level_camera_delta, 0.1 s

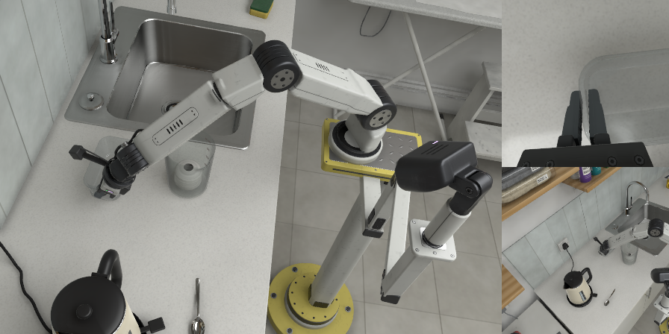R -225 985 672, -48 87 14, 13 -9 99, 7. Camera 1941, 10 78 62, 99 -13 0

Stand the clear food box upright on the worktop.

R502499499500500500493
